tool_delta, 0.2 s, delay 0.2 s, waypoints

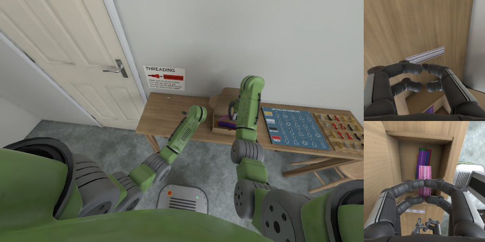R 317 623 440, 0 100 0, -5 0 -100, 0, tips 18 -6 132, 18 5 132, -18 9 130, -18 -9 130. L 99 693 476, 9 87 49, 32 -49 81, 0, tips 0 0 147, 18 -11 108, -18 -11 109, -18 12 109. Base. Camera 748, 0 84 55, 100 0 0

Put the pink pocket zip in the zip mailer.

R518498560500500502500t500505497i500491495m500494497r500506498 L500500500500500500500t500500500i500500500m500500500r500500500 B500500500
